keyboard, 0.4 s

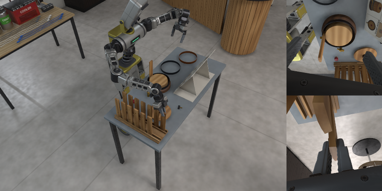R 69 1295 1036, 23 94 -26, 60 7 80, 11. L 216 1117 1692, -29 94 -19, 54 0 -84, 110. Base. Camera 1499, -4 73 69, 100 6 0

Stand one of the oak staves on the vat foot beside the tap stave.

R> d11 r48 w41 e10 l1 x11
